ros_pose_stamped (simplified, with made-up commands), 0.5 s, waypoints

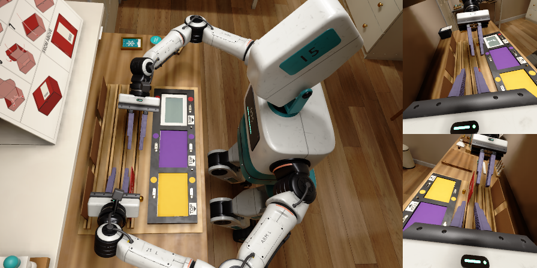R 515 49 119, 8 82 -57, 99 1 14, 26. L 550 153 139, 5 -85 -53, -99 0 -10, 26. Base. Camera 400 493 1018, -10 -48 -87, -99 3 10
right_pose: {position: {x: 0.5146, y: 0.0487, z: 0.1189}, orientation: {x: -0.601, y: -0.651, z: -0.369, w: 0.282}}
right_gripper: {position: 0.0257}
left_pose: {position: {x: 0.5502, y: 0.1528, z: 0.1386}, orientation: {x: 0.599, y: -0.637, z: 0.374, w: 0.311}}
left_gripper: {position: 0.0257}
base: {forward: 0.0000, left: 0.0000, turn_left: 0.000}

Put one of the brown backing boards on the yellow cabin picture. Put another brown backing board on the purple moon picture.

right_pose: {position: {x: 0.6536, y: 0.0490, z: 0.1355}, orientation: {x: -0.610, y: -0.626, z: -0.360, w: 0.326}}
left_pose: {position: {x: 0.6517, y: 0.1578, z: 0.1356}, orientation: {x: 0.611, y: -0.627, z: 0.359, w: 0.324}}
